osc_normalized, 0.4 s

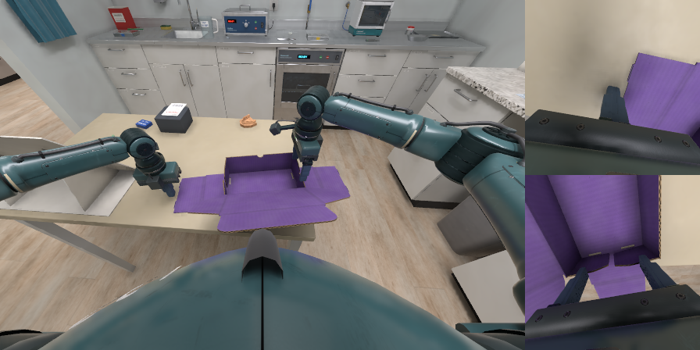R 501 -117 891, 0 0 -100, 99 11 0, 87. L 455 305 812, 1 1 -100, 12 -99 0, 0. Base. Head 0 49. Camera 104 0 1296, 66 0 -75, 0 -100 0

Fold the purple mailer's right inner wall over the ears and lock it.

[0.000, 0.000, 0.000, 0.000, 0.000, 0.000, -0.60, 0.004, -0.077, 0.215, 0.000, 0.000, 0.000, 1.00, 0.000, 0.000, -0.002, 0.000, 0.000]
